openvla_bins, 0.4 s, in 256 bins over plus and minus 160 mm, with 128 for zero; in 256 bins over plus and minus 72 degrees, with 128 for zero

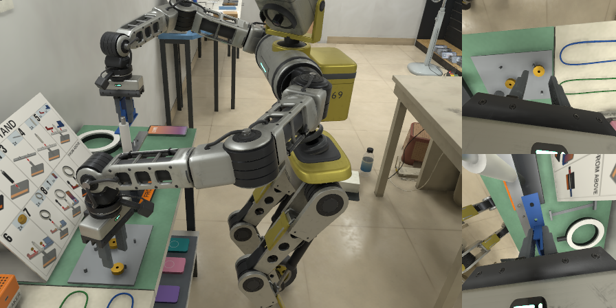R -302 -104 1100, -1 86 51, -100 -5 6, 16. L -248 213 819, -1 85 52, -34 48 -80, 42. Base. Camera 1472, 1 -86 -52

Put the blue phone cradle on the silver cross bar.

147 137 133 128 128 129 0 128 128 128 128 128 128 97 128 128 128
